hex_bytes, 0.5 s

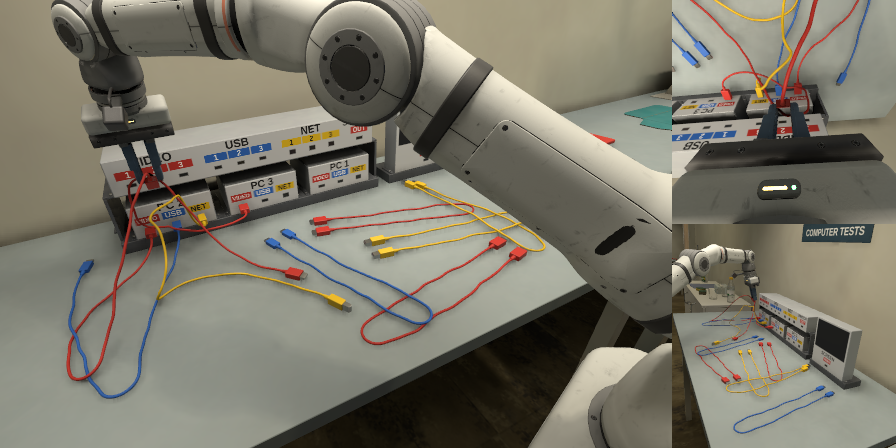R -323 236 562, -10 97 21, -90 0 -44, 18. Camera 412, -2 53 85, 100 5 0

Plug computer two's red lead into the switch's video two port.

B4F8AF75780D9D0800E9B
